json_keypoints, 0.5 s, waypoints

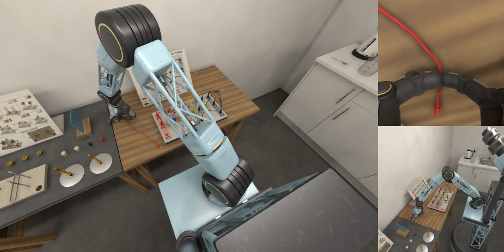R 718 312 12, 16 1 -99, 38 92 7, 0, tips 0 -11 159, 30 106 171, 0 7 162, -30 107 171. Base. Camera 4 174 789, 51 -24 -83, -43 -90 0
{"arm": {"points": [699.3, 310.5, 130.1, 714.4, 303.0, 10.9, 721.9, 321.5, 12.3], "thumb": [0.0, -11.0, 159.1], "index": [30.3, 106.4, 170.7], "middle": [0.0, 6.9, 161.8], "ring": [-30.3, 107.0, 171.0]}, "base": [0.0, 0.0, 0.000]}

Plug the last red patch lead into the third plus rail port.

{"arm": {"points": [700.1, 312.3, 126.1, 715.2, 304.7, 6.8, 722.9, 323.4, 8.3], "thumb": [0.0, 4.4, 147.6], "index": [30.3, 98.2, 174.6], "middle": [0.0, -18.5, 142.3], "ring": [-30.3, 108.0, 170.0]}, "base": [0.0, 0.0, 0.001]}
